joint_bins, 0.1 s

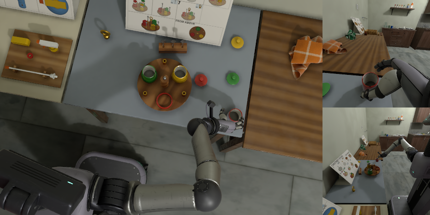R joints 161 66 -17 113 35 64 3, 442 -508 89, 66 -22 -72, -32 -95 0, 65, tips 13 0 104, 20 78 105, 6 78 105, -8 34 55. Torso joints 695. Base. Camera 159 -289 1411, 19 4 -98, 20 -98 0

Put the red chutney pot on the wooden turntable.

122 125 129 126 128 125 133 207 128 128 128 128 128 128 128 128 128 128 128 128 129 128 128 128
